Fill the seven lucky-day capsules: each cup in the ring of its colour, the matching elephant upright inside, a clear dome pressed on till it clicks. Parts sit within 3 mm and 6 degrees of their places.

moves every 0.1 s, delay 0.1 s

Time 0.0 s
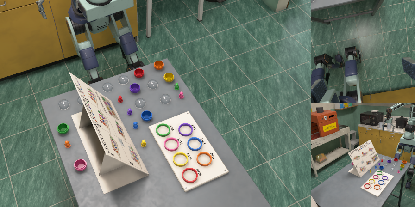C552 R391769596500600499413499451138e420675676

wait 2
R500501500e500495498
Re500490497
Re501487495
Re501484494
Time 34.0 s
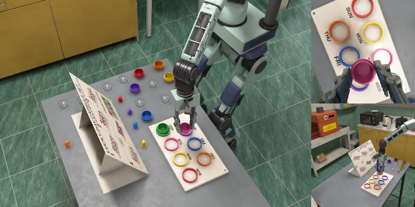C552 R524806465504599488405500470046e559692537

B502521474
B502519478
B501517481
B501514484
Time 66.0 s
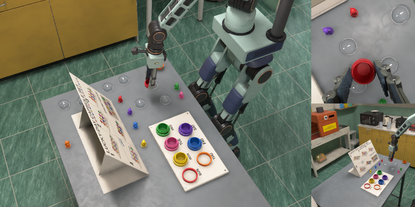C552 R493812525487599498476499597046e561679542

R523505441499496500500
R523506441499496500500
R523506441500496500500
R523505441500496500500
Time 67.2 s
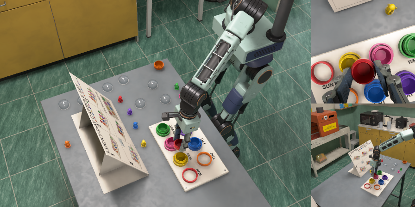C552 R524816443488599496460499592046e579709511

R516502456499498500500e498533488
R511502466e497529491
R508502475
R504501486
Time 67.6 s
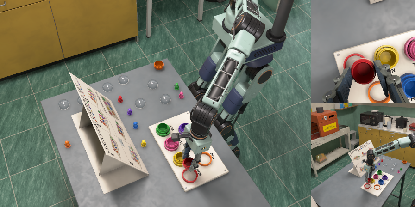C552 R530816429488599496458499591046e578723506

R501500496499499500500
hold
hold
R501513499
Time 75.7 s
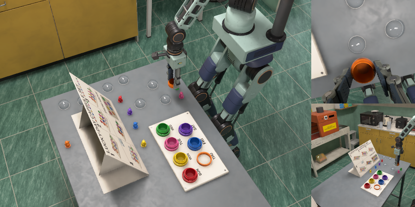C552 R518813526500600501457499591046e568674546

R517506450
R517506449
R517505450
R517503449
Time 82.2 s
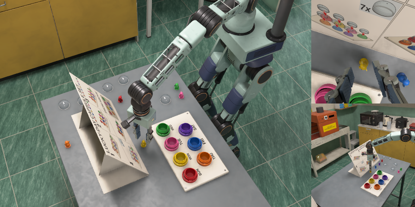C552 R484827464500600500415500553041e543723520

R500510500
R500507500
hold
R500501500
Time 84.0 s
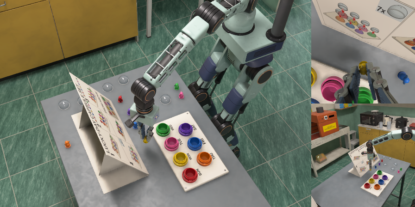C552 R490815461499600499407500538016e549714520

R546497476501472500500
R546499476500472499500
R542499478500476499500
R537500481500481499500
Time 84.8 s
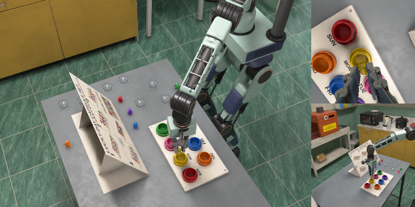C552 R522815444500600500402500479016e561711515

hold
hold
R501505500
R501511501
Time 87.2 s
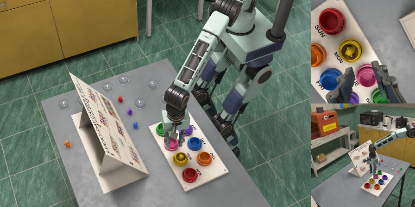C552 R511816457500600500401500488040e557705521

R466505539500512500500
R465502540500512500500
R465500539501512500500
R465499539501512500500
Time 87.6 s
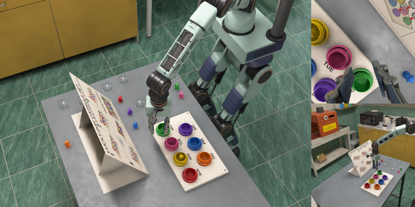C552 R494818476500600500400500509040e549702527

R465500539500512500500e485497513
R465501539500511500500
R466502539500510500500
R467503536500509500500
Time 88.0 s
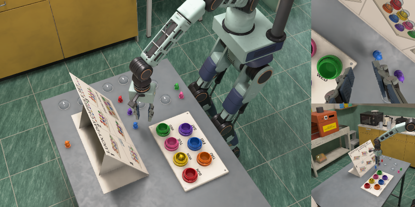C552 R479818494500600499403500526040e541701534

R471502533501507500500
R477501526501504500500
R483501519500503500500
R491501509
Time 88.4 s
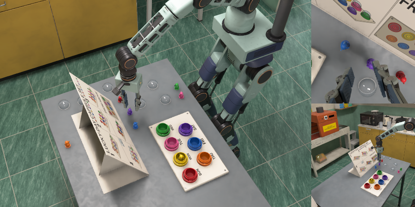C552 R469819505500600500406500533040e535703539

hold
R501500500
hold
R500502500
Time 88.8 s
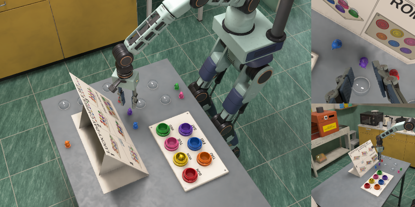C552 R467819507500600500406500534040e534703539

R500512500
R501522501
R501521501
R501516500
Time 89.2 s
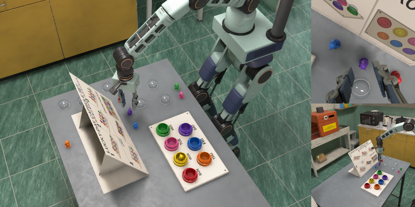C552 R468826507501600500406501534040e533707538

R500510500
R500506500
R500503500
hold
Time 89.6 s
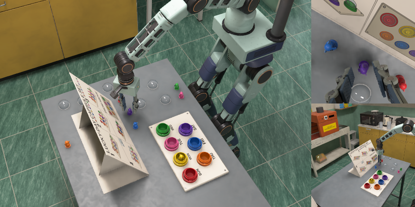C552 R468829507500600500406500534040e532708538

hold
R500500500500500500470
hold
hold
hold
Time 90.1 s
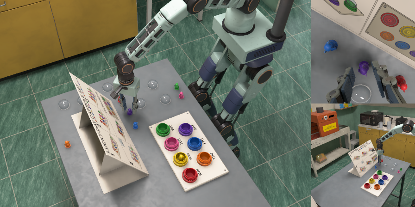C552 R468829507500600500406500534026e532708538

hold
R500500500500500500494
hold
R500500500500500500494
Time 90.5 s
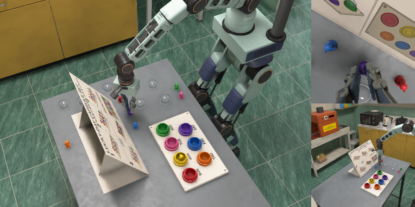C552 R468829507500600500406500534014e532708538

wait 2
R500488500
R502475499500498500500
R513467495500494500500e517477500
R526467490500490500500e524472499
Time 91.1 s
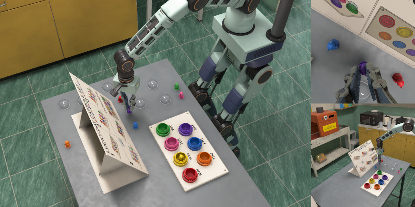C552 R470821506500600499405500530014e536702539

R538475484501486500500
R545486481501484500500
R546493481501482500500
R545494481500481499500
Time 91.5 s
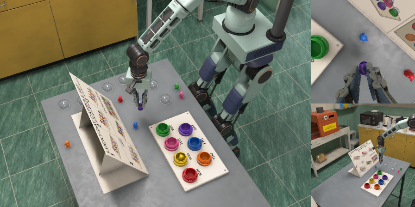C552 R486813499499600500401499510014e548691538

R544496481500482499500
R544497481500482499500
R546498481500482499500
R546500481500482500500
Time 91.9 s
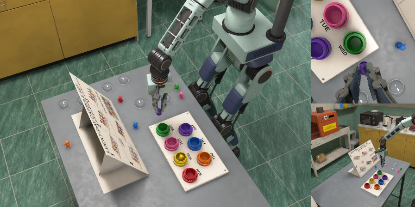C552 R506811491500600500402500481014e556685537

R545503481500484500500
R541506483500487499500
R532508487500492499500
R522509491500495499500
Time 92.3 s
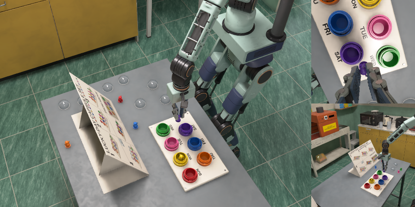C552 R526814482500600500409500459014e563684535

R512506495
hold
hold
hold
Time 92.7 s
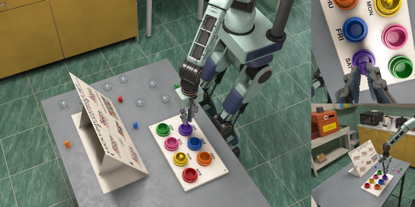C552 R529815481501600500410501457014e564685534

R500506500
R500512500500500501500
R500516500
R500517500
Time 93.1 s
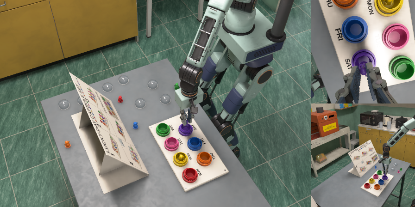C552 R529819481500600500410500457014e563687532

R500515500e499508492
R500511499
R500506500
R500504500
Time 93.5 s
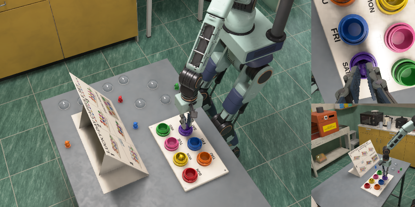C552 R529825481500600500410500457014e562690529

R500502500
R500501500500500500516
hold
hold
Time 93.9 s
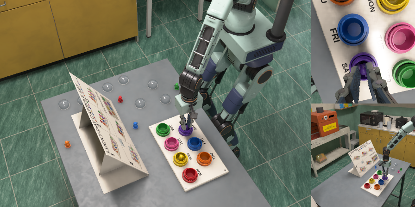C552 R529825481500600500410500457020e562690529

hold
hold
hold
R500487500
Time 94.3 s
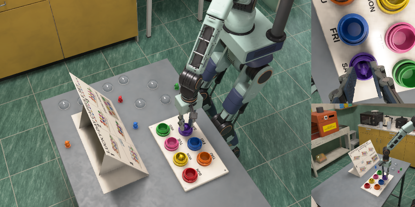C552 R529825481500600500410500457030e562690529

R500476504
R499477519
R497486536500500500510
R496496547
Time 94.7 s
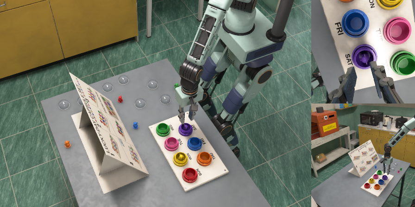C552 R528816492499600500410499457034e564682537

R497504552
R497504554
R497501554
R498501551
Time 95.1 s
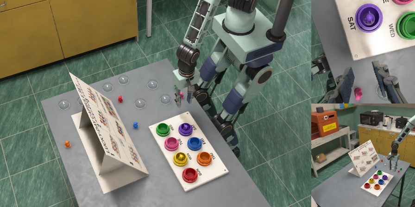C552 R527818513499600499410499457040e561675549

R498503546e496492518
R498504537e497495513
R498502526e497497510
R499501514e499499505
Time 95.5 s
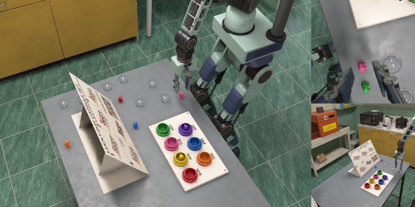C552 R526819530500600500410499457040e559672556

hold
hold
hold
R500512500
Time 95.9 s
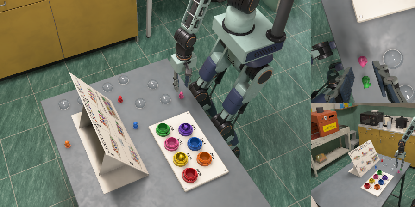C552 R526820531499600500410500457040e559672556

R500523499
R500523499
R500516500
R500509500
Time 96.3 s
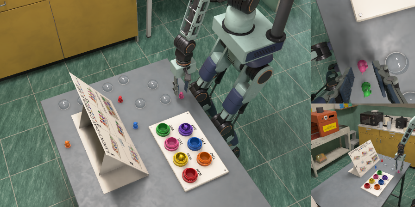C552 R526828530500600500410500457040e554677551

R500506500
hold
R500501500
hold
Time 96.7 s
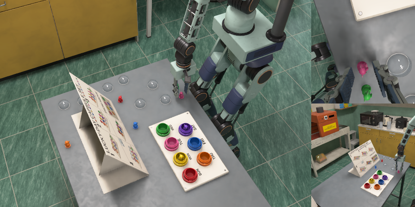C552 R526830530500600500410500457040e553678550

R500501500500500500469
hold
R500500500
hold
hold
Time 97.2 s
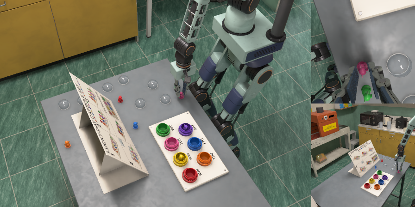C552 R526830530500600500410500457014e553679550

hold
hold
R500500500500500500494
hold
hold
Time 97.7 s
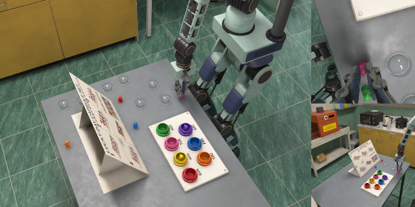C552 R526830530500600500410500457014e553679550

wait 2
R500488500500501500500
R499476498500504500500
R498469490500517500500
R495470480500530500500
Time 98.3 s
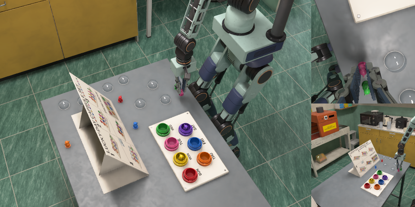C552 R526821528499600500405499469014e559673554

R494477473501537499500
R494485469501539499500e517503481
R494492469500539500500e514507477
R494495471500540501500
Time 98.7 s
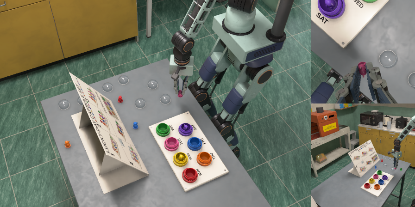C552 R523813514500600500406500534014e567674547

R494497473500539501500
R495498474500539500500
R495499474500540500500
R495500474500540501500
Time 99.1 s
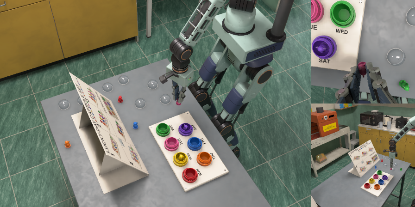C552 R520812502500600500442500581014e571679538

R496500474500539501500
R496501474500540501500
R495501474500540500500
R495500474500539500500e510518480
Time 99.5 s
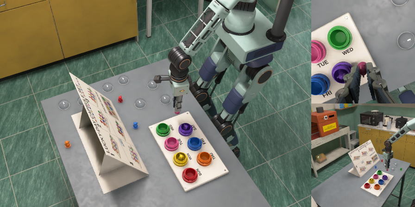C552 R519812492500600501492499600014e575686528

R495500474499539501500e511519480
R495500472499540501500
R494500471500539501500
R494500469500539500500
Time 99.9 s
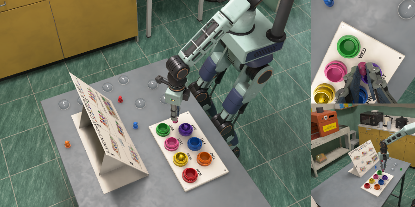C552 R516812480500600500550500587014e579695519

R494503467500538500500
R493505466500536501500
R495508470499528501500
R497509478499518500500
